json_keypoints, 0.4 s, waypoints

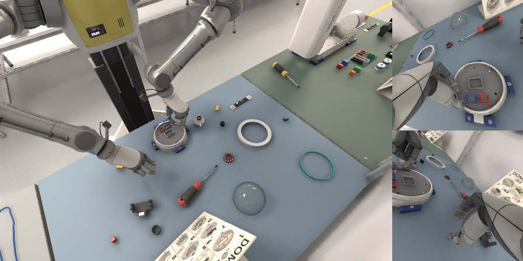R 629 -156 39, 8 11 -99, 75 65 13, 44, tips 14 21 134, 25 81 135, 7 81 135, -11 44 71. L 517 47 41, -16 -16 -97, -85 -49 22, 0, tips 18 -40 123, 19 -57 124, 7 -47 74, -11 -44 66. Base. Camera 1014 -154 705, -50 31 -81, 57 82 -4
{"right": {"points": [618.8, -168.1, 158.2, 604.7, -176.2, 35.1, 652.6, -134.8, 43.4], "thumb": [13.7, 20.7, 133.8], "index": [25.2, 80.7, 135.2], "middle": [6.9, 80.9, 135.2], "ring": [-10.7, 43.6, 71.2]}, "left": {"points": [536.0, 66.0, 157.4, 508.1, 42.1, 42.8, 525.0, 51.8, 38.4], "thumb": [17.9, -40.0, 122.7], "index": [19.4, -57.2, 123.8], "middle": [7.1, -47.0, 73.9], "ring": [-10.7, -44.5, 65.6]}, "base": [0.0, 0.0, 0.000]}

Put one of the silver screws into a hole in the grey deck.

{"right": {"points": [618.8, -168.2, 157.6, 604.6, -176.3, 34.5, 652.6, -134.8, 42.9], "thumb": [13.8, 20.1, 134.1], "index": [25.2, 80.8, 135.2], "middle": [6.8, 80.3, 135.0], "ring": [-10.8, 43.9, 71.2]}, "left": {"points": [536.0, 66.0, 155.4, 508.0, 42.1, 40.8, 525.0, 51.8, 36.4], "thumb": [18.0, -44.8, 120.8], "index": [19.4, -54.5, 122.7], "middle": [7.0, -46.9, 73.7], "ring": [-10.7, -44.5, 65.5]}, "base": [-0.5, -0.7, -0.001]}
